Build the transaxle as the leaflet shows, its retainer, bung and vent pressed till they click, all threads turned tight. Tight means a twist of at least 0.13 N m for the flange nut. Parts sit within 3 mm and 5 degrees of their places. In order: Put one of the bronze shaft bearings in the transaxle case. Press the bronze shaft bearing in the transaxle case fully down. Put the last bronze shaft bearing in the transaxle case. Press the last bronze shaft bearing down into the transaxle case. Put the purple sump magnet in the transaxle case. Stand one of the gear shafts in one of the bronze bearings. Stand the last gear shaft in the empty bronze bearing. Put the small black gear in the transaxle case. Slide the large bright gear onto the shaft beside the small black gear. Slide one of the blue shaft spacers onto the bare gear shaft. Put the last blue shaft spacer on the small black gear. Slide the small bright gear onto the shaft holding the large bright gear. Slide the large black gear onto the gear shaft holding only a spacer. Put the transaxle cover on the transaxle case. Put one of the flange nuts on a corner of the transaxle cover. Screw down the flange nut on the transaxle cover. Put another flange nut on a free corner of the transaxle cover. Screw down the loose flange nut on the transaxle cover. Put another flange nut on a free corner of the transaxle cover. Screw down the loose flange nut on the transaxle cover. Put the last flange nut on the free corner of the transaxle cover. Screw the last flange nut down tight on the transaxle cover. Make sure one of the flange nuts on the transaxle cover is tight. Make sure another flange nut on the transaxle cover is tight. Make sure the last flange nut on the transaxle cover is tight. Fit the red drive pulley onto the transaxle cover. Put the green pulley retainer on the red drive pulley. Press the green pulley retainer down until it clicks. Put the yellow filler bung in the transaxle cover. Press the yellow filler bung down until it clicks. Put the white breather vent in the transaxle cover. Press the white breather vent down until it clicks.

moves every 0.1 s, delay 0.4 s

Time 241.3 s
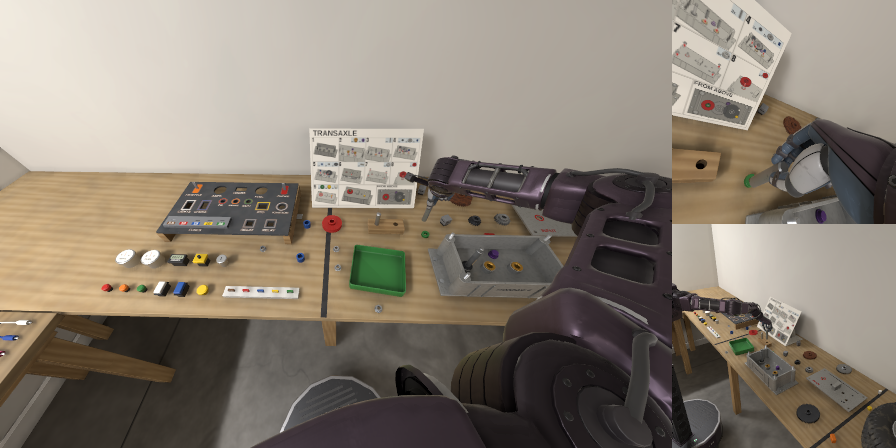C549 R572618371500600500559500581008t512528604i521547605m505551605r492535548l482534543e594551298 E480550

R540517471500505500500e511506466
R540522471500505500500e510506468
R537522473500504500500e507504473
R534520476500504499500e505502478
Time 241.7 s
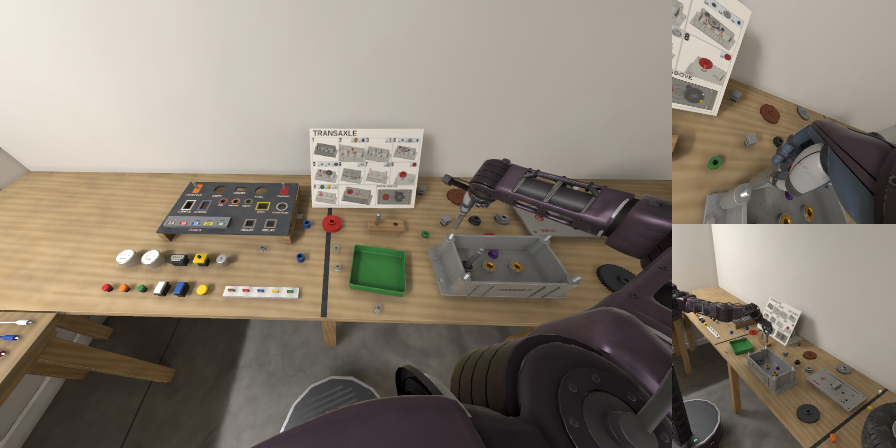C549 R590612358500600500564500577008t513528604i520547605m505551605r492535548l482534543e604551280 E480550

R528518480500503499500
R521516485500503500500
R513514489
R506510495
